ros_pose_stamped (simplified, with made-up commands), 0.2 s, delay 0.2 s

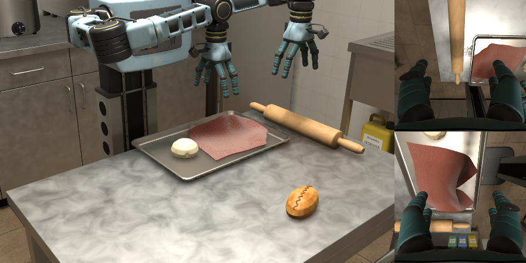R 404 7 146, 1 0 -100, -100 1 -1, 112, tips 19 -66 131, 19 66 131, -19 66 131, -19 -66 131. L 543 188 201, 0 0 -100, 0 -100 0, 112, tips 19 66 131, 19 -66 131, -19 -66 131, -19 66 131. Camera 1348 -817 589, -71 57 -43, 62 78 0
right_pose: {position: {x: 0.4036, y: 0.0075, z: 0.1462}, orientation: {x: -0.704, y: 0.710, z: -0.004, w: 0.007}}
right_gripper: {position: 0.1117}
right_thumb: {thumb_x: 0.0186, thumb_y: -0.0661, thumb_z: 0.1314}
right_index: {index_x: 0.0186, index_y: 0.0660, index_z: 0.1314}
right_middle: {middle_x: -0.0186, middle_y: 0.0656, middle_z: 0.1309}
right_ring: {ring_x: -0.0186, ring_y: -0.0659, ring_z: 0.1308}
left_pose: {position: {x: 0.5432, y: 0.1876, z: 0.2011}, orientation: {x: 1.000, y: 0.001, z: -0.001, w: 0.000}}
left_gripper: {position: 0.1117}
left_thumb: {thumb_x: 0.0186, thumb_y: 0.0661, thumb_z: 0.1310}
left_index: {index_x: 0.0186, index_y: -0.0661, index_z: 0.1310}
left_middle: {middle_x: -0.0186, middle_y: -0.0661, middle_z: 0.1310}
left_ring: {ring_x: -0.0186, ring_y: 0.0661, ring_z: 0.1310}

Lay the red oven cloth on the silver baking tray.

right_pose: {position: {x: 0.3697, y: -0.0179, z: 0.1928}, orientation: {x: -0.704, y: 0.710, z: -0.002, w: 0.004}}
right_thumb: {thumb_x: 0.0186, thumb_y: -0.0663, thumb_z: 0.1313}
right_index: {index_x: 0.0186, index_y: 0.0659, index_z: 0.1315}
right_middle: {middle_x: -0.0186, middle_y: 0.0661, middle_z: 0.1308}
right_ring: {ring_x: -0.0186, ring_y: -0.0661, ring_z: 0.1306}
left_pose: {position: {x: 0.5429, y: 0.1869, z: 0.2014}, orientation: {x: 1.000, y: 0.001, z: -0.001, w: 0.000}}
